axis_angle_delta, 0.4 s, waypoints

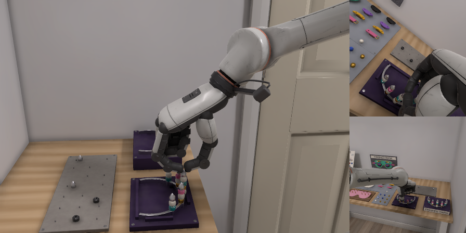R 479 -241 66, 2 -1 -100, 96 -28 2, 0, tips 24 54 152, 27 76 155, 9 62 102, -14 58 90, -30 56 81. Base. Camera 737 351 440, -35 -87 -36, -93 37 1

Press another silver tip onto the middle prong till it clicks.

position: -0.1 0.0 -0.3; rotation: 0.33 0.94 0.12 0.8; thumb: 0.0 -0.1 0.0; index: 0.0 0.1 0.0; middle: 0.0 0.0 0.1; ring: 0.0 0.0 0.0; little: 0.0 0.0 0.0
base: 0.0 0.0 0.0
